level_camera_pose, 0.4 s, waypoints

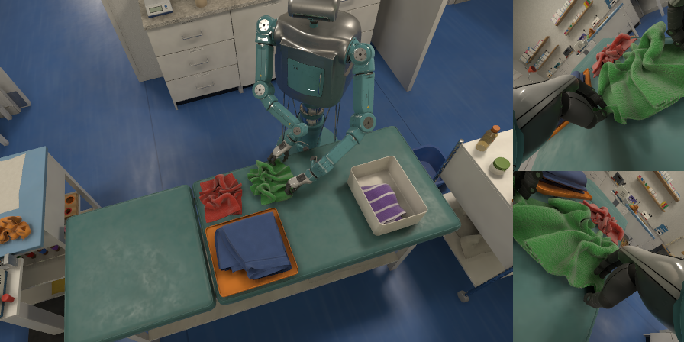R 15 1538 1048, -8 100 -3, -93 -8 -35, 45, tips 14 17 124, 21 76 125, 4 78 125. L 71 1515 853, -22 97 -8, 92 24 32, 1, tips 16 -42 122, 23 -59 125, 5 -58 124. Base. Camera 2253, -6 84 54, 100 7 0
R504885512492600497407492465045t500500500i500500500m500500500 L518879463478597492592524532001t500500500i500500500m500500500 B500500500

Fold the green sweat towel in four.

R503885512491599496407490465010t502522496i500486497m500490499 L518879463478597492592524532000t503476488i497520491m500508496
